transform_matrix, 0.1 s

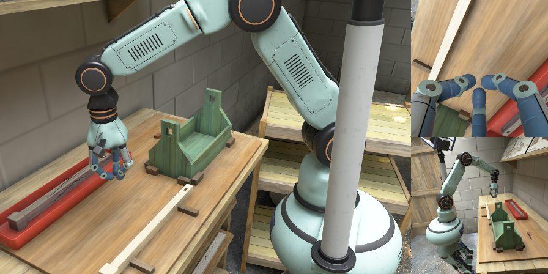R 432 273 184, -6 -2 -100, 100 0 -6, 9, tips 0 -14 146, 10 5 145, -10 5 145. Base. Camera -56 798 676, 37 -79 -48, -89 -45 4
matrix: -0.002 0.998 -0.065 0.432 1.000 0.001 -0.021 0.273 -0.021 -0.065 -0.998 0.184; gripper: 0.009; thumb: 0.000 -0.014 0.146; index: 0.010 0.005 0.145; middle: -0.010 0.005 0.145
base: 0.000 0.000 0.000

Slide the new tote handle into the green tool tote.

matrix: -0.002 0.998 -0.065 0.422 1.000 0.001 -0.017 0.273 -0.017 -0.065 -0.998 0.180; gripper: 0.045; thumb: 0.000 -0.033 0.147; index: 0.028 0.016 0.147; middle: -0.028 0.016 0.147
